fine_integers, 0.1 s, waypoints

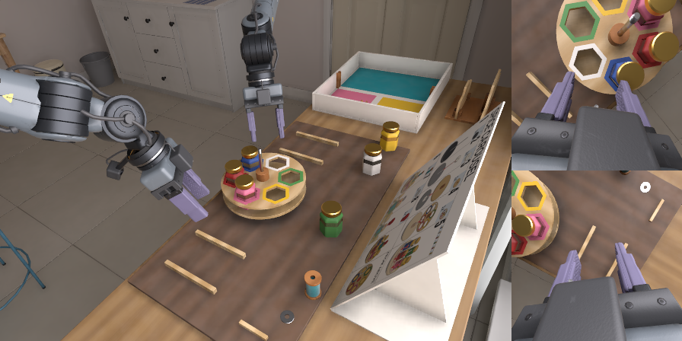R 225 -253 952, 34 26 -91, 62 -79 0, 50. L 164 61 898, 26 -32 -91, -77 -64 0, 60. Base. Camera 631 -571 1402, -50 61 -62, 82 57 -10
22478,-25322,95218,-27769,-9555,-6187,5005,16438,6052,89821,26291,-12403,5619,5981,0,0,0

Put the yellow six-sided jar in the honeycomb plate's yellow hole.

22487,-25314,95197,-27775,-9555,-6182,5005,19115,9114,89566,27428,-10374,5878,5981,21,-40,0
